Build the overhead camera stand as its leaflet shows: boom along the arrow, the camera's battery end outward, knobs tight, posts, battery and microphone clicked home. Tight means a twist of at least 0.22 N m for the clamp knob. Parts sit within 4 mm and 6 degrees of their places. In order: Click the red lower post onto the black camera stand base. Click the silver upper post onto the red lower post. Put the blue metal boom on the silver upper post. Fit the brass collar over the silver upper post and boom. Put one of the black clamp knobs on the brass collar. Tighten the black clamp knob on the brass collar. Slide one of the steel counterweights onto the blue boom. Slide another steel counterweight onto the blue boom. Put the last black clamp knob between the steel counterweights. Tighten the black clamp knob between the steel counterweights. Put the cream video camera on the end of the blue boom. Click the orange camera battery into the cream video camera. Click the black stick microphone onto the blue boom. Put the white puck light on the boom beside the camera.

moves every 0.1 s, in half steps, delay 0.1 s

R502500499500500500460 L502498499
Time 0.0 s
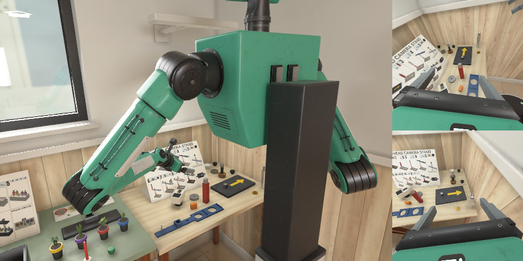C515 R600608544461556573582486555110e613580412 L483616521553546571566530431110e422579394

R492504502500494500460
R475510504498484501460
R459518507496474500462
R447524511496466500500
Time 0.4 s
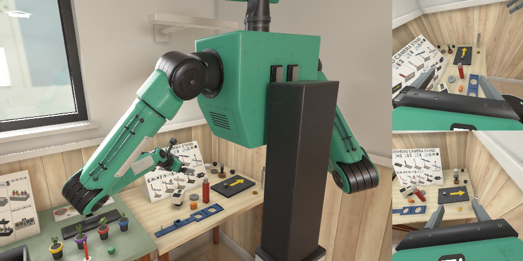C515 R596609545455557569578486561058e615581414 L483616521553546571566530431110e422579394

R441528512496462500500
R441528512497462499500
R440528510496462497500
R439528509495460498500
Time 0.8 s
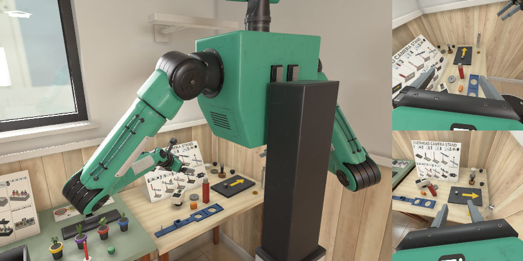C515 R584616548439559553558488580049e626585425 L483616521553546571566530431110e422579394

R442526509495460498500
R444526508496462497500
R444526508496462497500
R444526508496460497500
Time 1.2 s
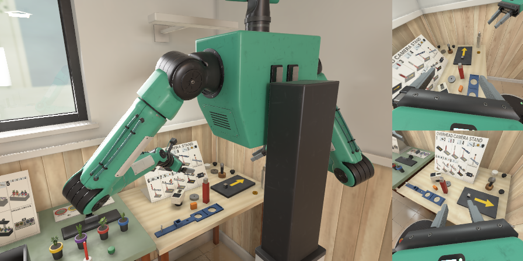C515 R570622551428562531532490594049e634590442 L483616521553546571566530431110e422579394

R444526508496460497500
R444526508496462497500
R445526510498462496500
R446526509498462496500
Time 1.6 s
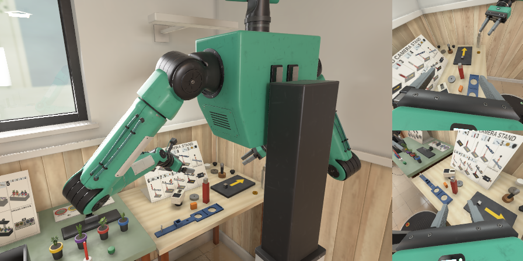C515 R556629553423564504500493600049e636595466 L483616521553546571566530431110e422579394

R445526510497462495500
R445528510497460495500
R443528511498460496500
R444528513500462496500
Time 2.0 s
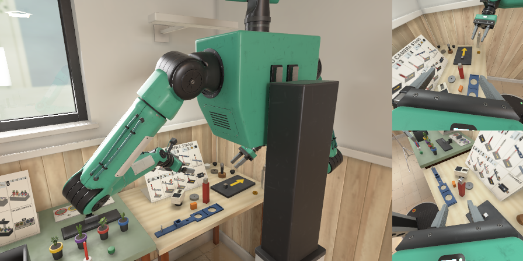C515 R544636556428566481470495595049e630597487 L483616521553546571566530431110e422579394

R442528514500462496500
R442530514500462496500
R441530517500462496500
R441530517501462493500
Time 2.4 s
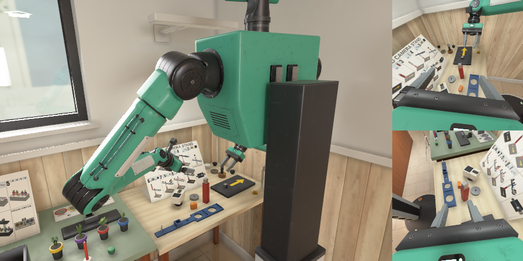C515 R533642559437568463447497585049e621597501 L483616521553546571566530431110e422579394

R438532516502462495500
R438534516502462495500
R448532508500470496500
R461530498501480497500
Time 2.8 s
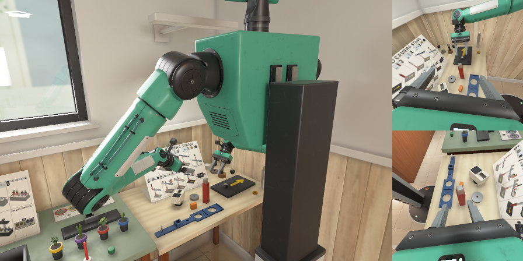C515 R518651563454570446424500565049e599593521 L483616521553546571566530431110e422579394

R476522492502488499500
hold
R501498497502500499500
hold
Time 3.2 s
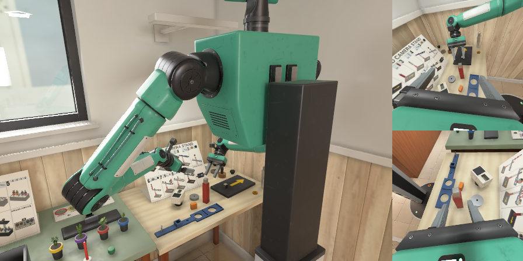C515 R515654562457571444421500561049e595592523 L483616521553546571566530431110e422579394

hold
R494508492
R486522480
R477534469
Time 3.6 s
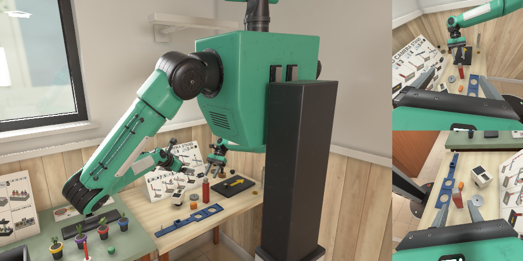C515 R514655561457571444421500561049e594592523 L483616521553546571566530431110e422578394

R472544463500502500500
R473542464
R481534472
R487522480
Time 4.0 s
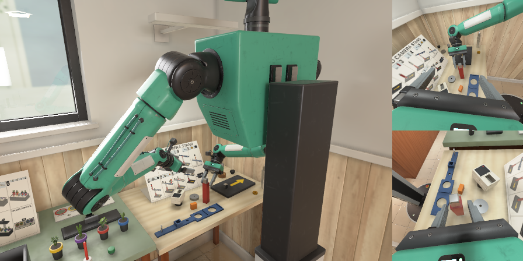C515 R508665554457571444421500561049e589594518 L483616521553546571566530431110e422579394

R491514487
R496506493
hold
R502498499500500500460
